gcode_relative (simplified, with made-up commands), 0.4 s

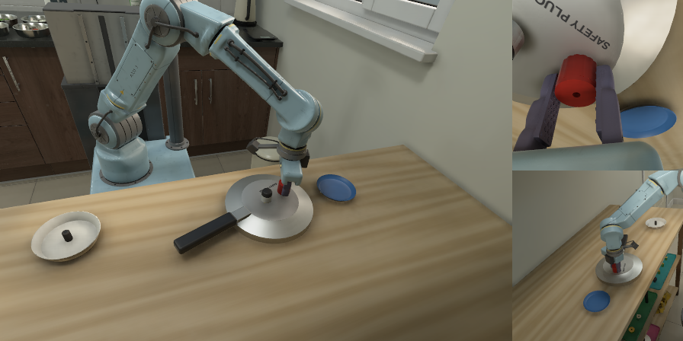R 424 391 53, 0 0 -100, -93 37 0, 32. Camera 880 90 509, -70 34 -63, 35 93 10

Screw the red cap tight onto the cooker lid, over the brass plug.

G91 G1 X9.8 Y7.7 Z-0.3 A-0.1 B-0.2 C-49.2 S0.7
